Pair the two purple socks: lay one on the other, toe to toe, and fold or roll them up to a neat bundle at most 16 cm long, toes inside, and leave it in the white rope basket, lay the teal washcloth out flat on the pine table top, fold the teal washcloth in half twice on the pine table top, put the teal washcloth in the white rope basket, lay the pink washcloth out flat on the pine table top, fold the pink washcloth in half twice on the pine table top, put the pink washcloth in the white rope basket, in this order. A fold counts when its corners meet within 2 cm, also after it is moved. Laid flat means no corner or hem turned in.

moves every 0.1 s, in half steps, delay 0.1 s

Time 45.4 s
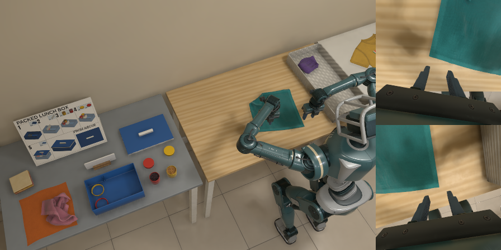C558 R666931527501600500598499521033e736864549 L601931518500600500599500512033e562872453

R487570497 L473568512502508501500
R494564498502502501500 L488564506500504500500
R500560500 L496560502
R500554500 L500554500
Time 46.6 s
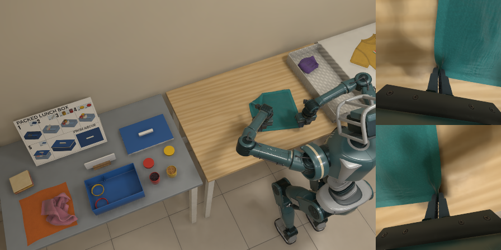C558 R663950526498600501598501519004e730874550 L600950520501600501600499507005e562879455

R499458537507498498500 L496458525505494504500
R493426553510496500500 L501426537510494503500
R492408558512496502500 L505406542513494503500
R491402559513494503500 L505402545513492503500
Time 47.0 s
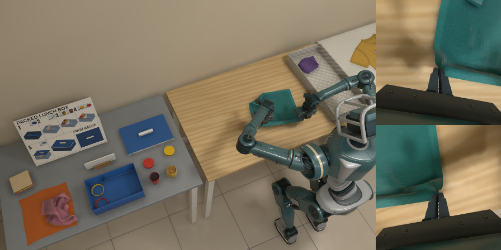C558 R662937536498600507598500521004e733867549 L600937526499600507599500511004e562875457

R490404561513494503500 L505404545513492503500e512458517
R490406561513494503500e511450486 L505406545513492503500
R490408564513494503500 L505408548513494503500
R489410568515494504500 L503412554514492501500
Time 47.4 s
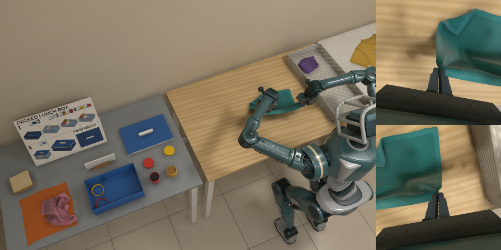C558 R660917549496599516597500525004e736857547 L601917536497599516599501517004e565867461

R490418574515494504500 L502418558516492502500
R491422579516494505500 L500422564516492505500
R492426583516494505500 L501424570516492505500
R494430587518494504500 L500430574516490505500
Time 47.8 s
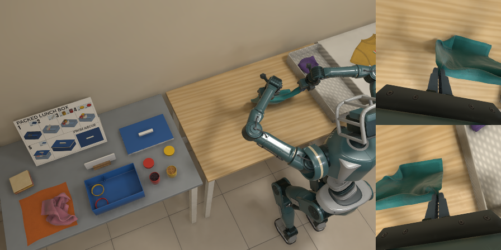C558 R658901565492596526596500529004e737852545 L601900549493596527597501523004e570860468

R493432589518494504500 L497432574518490504500
R490432589518494506500 L497434574519490505500e539466538
R492432591518494506500 L497432574518490506500
R493434589518492506500 L499434576518490506500
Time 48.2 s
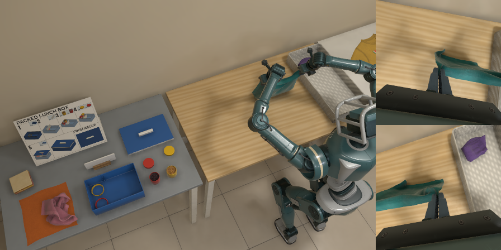C558 R657888581488593536595500533004e735849544 L601888563488592536596501529004e576856475

R497440582515492507500 L501440570515492504500
R510478539504494501500 L512478527503492502500
R523520490492496497500 L526518480491494498500
R530552450485498493500 L532552444484496495500
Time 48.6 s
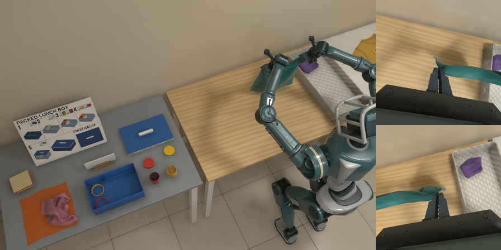C558 R658880594484590541593500537004e733848543 L603880572484590541594501534004e585851482

R532568431481500492500e542512508 L532570428481500492500
R531578422479500491500 L532580421479500491500
R531580425479500491500 L533580424482500491500
R533582426481500492500 L531582425482500491500
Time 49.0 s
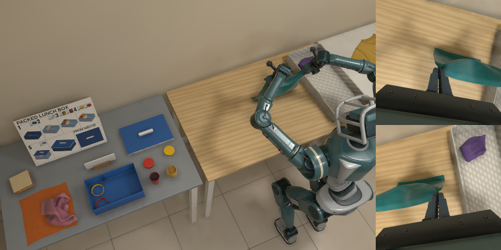C558 R664894580489595529593500538004e741851545 L610894558488595529594501535004e580855478

R532582428482500494500 L530582427482500494500
R530584427485500493500 L529582428484500495500e478526483
R529584428485500493500 L530582430485500493500e479524481
R529584428485498493500 L529584428485500493500
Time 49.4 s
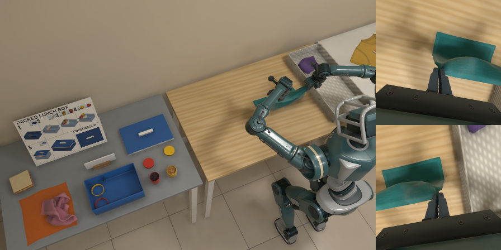C558 R671914562494598516593500537004e749858547 L617913541493598516594501534004e573862473

R528582430484498495500 L529582428485500493500
R530582430485500493500 L530582430485500493500
R530582430485500493500e511530506 L530582430485498493500
R530580430487500494500 L529580428487498494500
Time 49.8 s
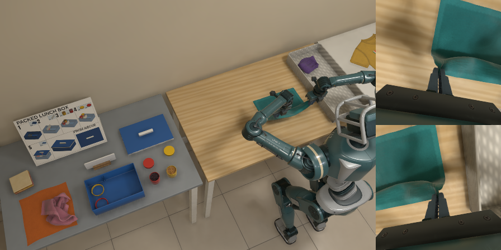C558 R676929549498600507593500538004e751864549 L622928527497600507594500534004e570868471

R530578427490500497500 L530578427488500496500
R531572422494500498500 L533572424
R532562421 L532562421
R530540427 L528540426e493514487
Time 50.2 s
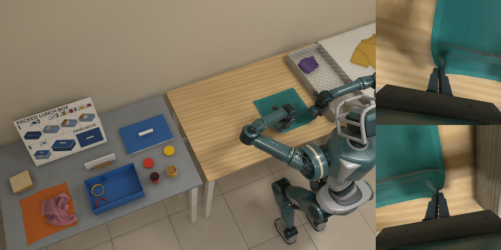C558 R683944533500600501593500538004e753871550 L628944512500600501594500535004e568875469

R529516438498500499536e506502499 L524516437498500499536e493502492
R528482471 L504482460
R524456501500506500529 L482456484500494500529
R510444526500528500500 L473444512500470500500
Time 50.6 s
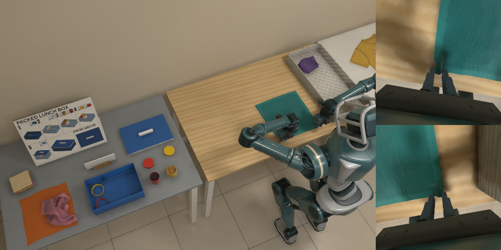C558 R689944524500600500593500536027e757870549 L630944500500600501593500536028e565875463

R492442542500554500509 L476442537498446499509
R479454552500570500500 L476454553498428499500
R475470557499576502500e491482498 L478470557499422502500e510480516
R472478557499580502500e487484500 L480480558499420502500e512482520
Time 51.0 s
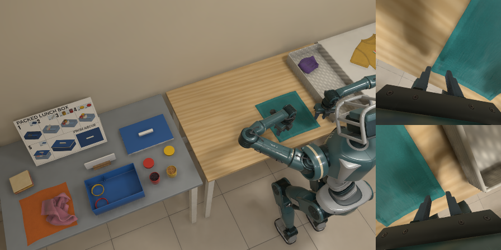C558 R686934534500600500600500492036e758866548 L625934510500600500567500574037e566871463

R475482557500580500497e483486502 L480482558500420500496e512486517
R475482557500578500500 L477482558502420501500
R474480556500578500500 L477480558502420501500
R474480556502580501500 L478480559500420500500
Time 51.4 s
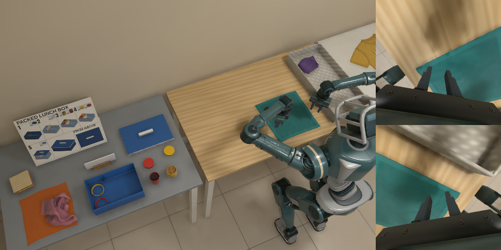C558 R681930546500600499579500439033e755864548 L621930522500600500516500599033e568868468

R475480554502578501497 L480480558500422500500
R479484549500566500500 L481484549500432500500
R483488538500552500500 L486488537502448501497
R491494521500530500500 L491492521502470501500
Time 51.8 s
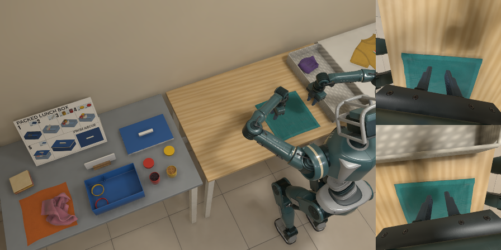C558 R677927556500600499541499409030e750863548 L617927532500600499467501595032e571867472

R497496508
hold
hold
hold
hold
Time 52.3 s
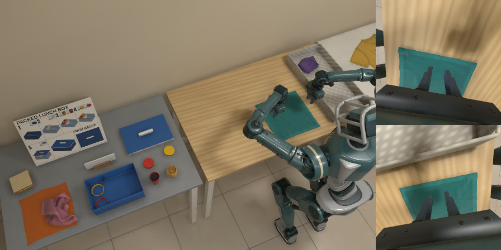C558 R676927557500600500537500407030e750862548 L617926533500600500463500593030e571867473

R499534502500500500503e496508502 L498534503500500500503e501508506
R499570504e492524507 L495570506500498500504e501524508
R498592506500498500500 L494594508e500538510
R498594506 L495594506e501542511
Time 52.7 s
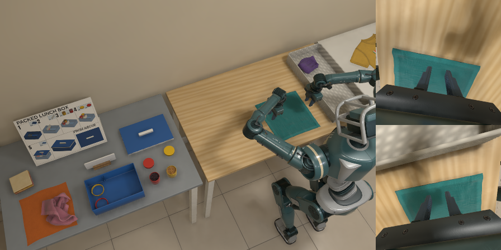C558 R676936557500600500537500407033e749864549 L616935534500600500462500593034e571869473

R499580502 L498580503e501538508
R500562500500500500467 L499562502500500500467e502524507
R498534499 L500534500e500516503
L500512500e498508499
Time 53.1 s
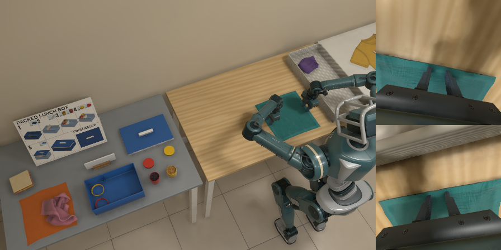C558 R676950558500600500538500408023e746873551 L616950535500600500462500593024e572877476

R500512500500500500500 Le500504500
hold
hold
hold
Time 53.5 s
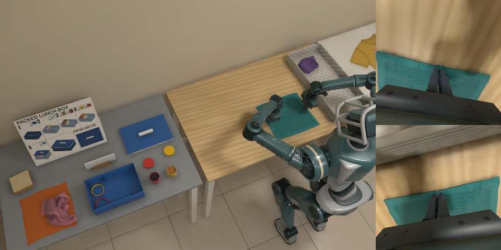C558 R675950558499600500538501408004e746873551 L616950535500600501462499593004e572877476

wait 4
R498482512503500500500 L497484508502500501500
R493450522506500502500 L492452519506498502500
R486418530511500506500 L488418531512498504500
R485402532513500506500 L485402534513500506500
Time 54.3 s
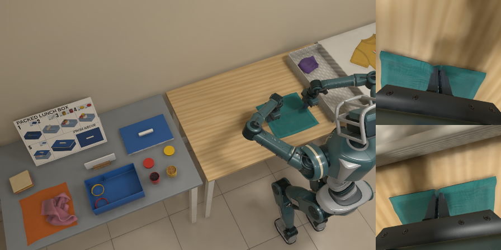C558 R674944561498600503538503408004e747869550 L615944538499600503462497592004e572873475

R480398541516500505500 L485398542515500507500
R478404547516500505500 L483404548517500508500
R475414557519500508500e490458490 L477412558518500509500
R471420566523500510500 L472420567523500510500
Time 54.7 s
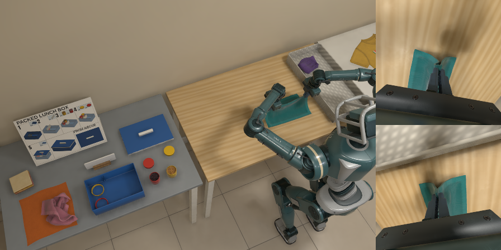C558 R671926568495599513538514408004e747862549 L612925545495599513462486591004e573867475

R469430575527500511500 L469430575527500511500
R467442574528500512500 L467442574528500512500
R479480552531500512500 L477482551530500514500
R493522515528500512500 L493524515528500512500e483504479
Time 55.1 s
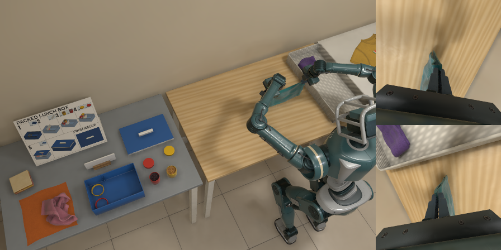C558 R664910585487594532536535413004e744856547 L605909562486594532464465586004e576861477

R515544466521500509500 L513546467521500509500
R532542428 L532540428
R539540409 L541540407
R541540407e532498495 L539540406
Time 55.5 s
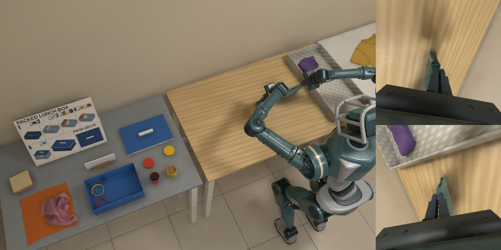C558 R668918576482588544534547419004e752857547 L609917553482588544466452581004e570863469

R538550410e525502497 L538550410
R536558416e514512501 L536558416
R534572422e505524507 L532570421
R532576428 L530576427
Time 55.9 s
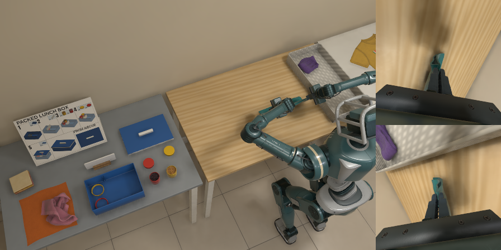C558 R675928557482588544534547418004e756859547 L616928534482588544466453581004e567867465

R529576431 L529574431
R528572433 L529572431
R524558440 L526558442e503530510
R523540449498500499525 L521540451498500499525e502520507
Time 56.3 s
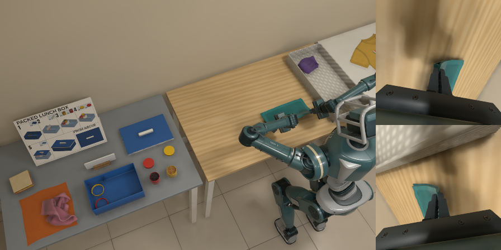C558 R681944543482588543534547418004e753867549 L622943520482588543466453582004e566875466

R521496461489498494500 L518494461488502496500e501490498
R522452472480494489526 L521454471478508493527e499462492
R538432500474478487500 L540438501473530492500
R554438528476458486500 L558446533475554493510
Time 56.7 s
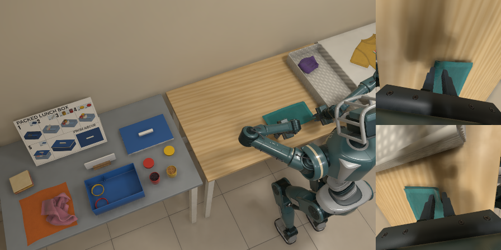C558 R686940535485593535539538416027e760862547 L627940512487593535469463587027e567870466

R565448549479444488500 L569456555477572497500
R569454558483440489500 L573464563480578499500
R571456559487438487500 L573468566482580501500
R569458558491438485500 L571470564483578502500
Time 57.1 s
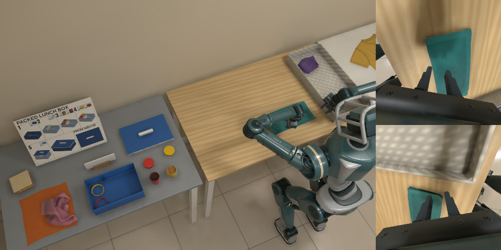C558 R698931544484597517567523429030e780862538 L639932522501597523509477597032e572866474

R570458560492438484500 L571470564483578505500
R570460560492438484500 L571470564485580509503
R571460559494436482500e517496485 L571470564487580510500
R568462556498440483500e509490489 L568472562490576510500
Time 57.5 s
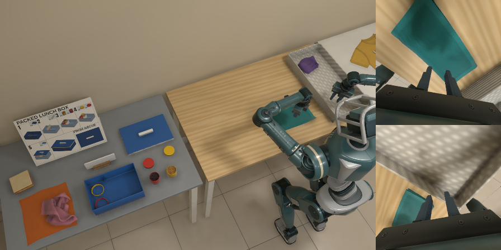C558 R714921557490599503594510469030e791864531 L656925537506600507566491575035e592864493

R560464550500448484500 L562474554493568509500
R547474537500460487500 L546480542495552509500
R524484521501476493500 L524488524498530506500
R508494509500490497500
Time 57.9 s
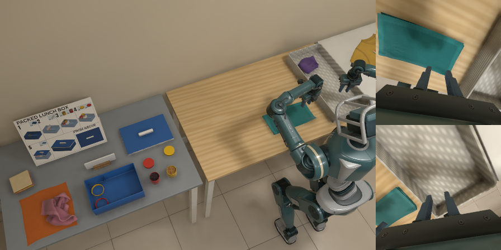C558 R726914567499600500600501502030e792863530 L668920547501600499592500540035e608864502

L500500503
hold
hold
L508520512502500501500
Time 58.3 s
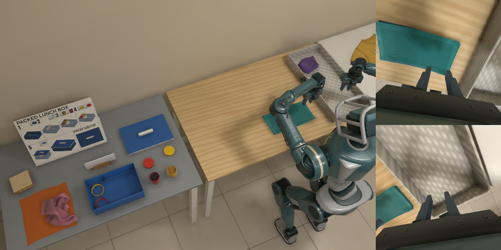C558 R726914567500600500600500504030e791863530 L668920547500600500593500538035e608864502

L519542525500500503500
L527562537499500504500
L530568542498502506500
L532574540498502506500
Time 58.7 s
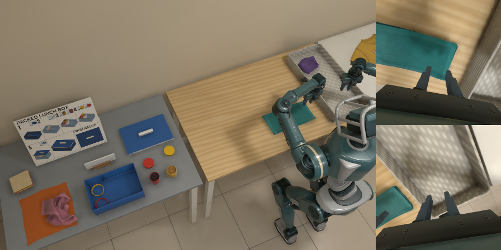C558 R726914567500600500600500504030e791862531 L672929553498600499593502538035e617870506

L527572534498500506500
L517566524498500506500
L508558512498500509500
L503550505498500509500
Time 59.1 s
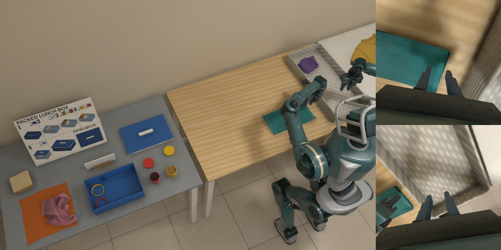C558 R726914567500600500600500504030e791862530 L677944559493600497593508537035e628879509

L502542501498500506489
L494526498499500504500
L491510495500500503478
L488510496
